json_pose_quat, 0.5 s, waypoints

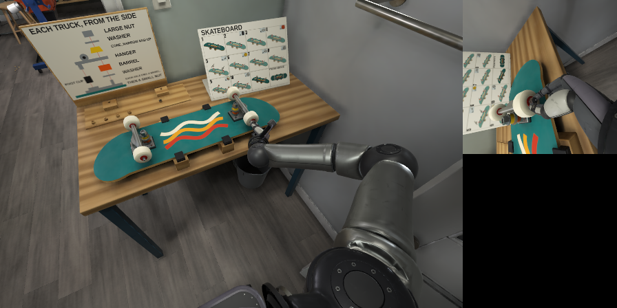R 590 -343 103, 100 -4 0, -2 -70 -72, 2, tips 11 29 104, 13 50 105, 5 38 53, -9 35 47. Base. Head -25 52. Camera 120 -33 636, 56 -26 -79, -42 -91 0
{"arm": {"position": [0.590, -0.343, 0.103], "rotation": [0.264, -0.645, 0.288, -0.657], "gripper": 0.002, "thumb": [0.011, 0.029, 0.104], "index": [0.013, 0.050, 0.105], "middle": [0.005, 0.038, 0.053], "ring": [-0.009, 0.035, 0.047]}, "base": [0.000, 0.000, 0.000], "head": [-0.435, 0.906]}

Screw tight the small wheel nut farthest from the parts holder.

{"arm": {"position": [0.589, -0.346, 0.104], "rotation": [0.126, -0.689, 0.154, -0.697], "gripper": 0.010, "thumb": [0.012, 0.023, 0.104], "index": [0.013, 0.057, 0.105], "middle": [0.005, 0.038, 0.054], "ring": [-0.009, 0.035, 0.048]}}
